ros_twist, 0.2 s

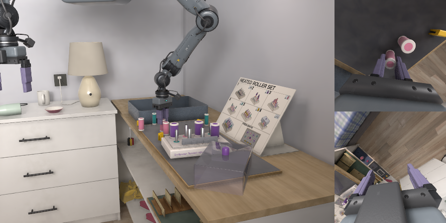R 531 -56 332, 0 0 -100, 0 -100 0, 94. L -118 261 65, 0 0 -100, 87 -50 0, 29. Base. Camera 1366 611 484, -95 -21 -24, -21 98 -1

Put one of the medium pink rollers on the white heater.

right_twist: {linear: {x: 0.000, y: 0.000, z: 0.000}, angular: {x: 0.00, y: 0.00, z: 0.00}}
right_gripper: {position: 0.094}
left_twist: {linear: {x: 0.000, y: 0.000, z: 0.000}, angular: {x: 0.01, y: -0.01, z: 0.00}}
left_gripper: {position: 0.000}
cmd_vel: {linear: {x: 0.000, y: 0.000}, angular: {z: 0.00}}
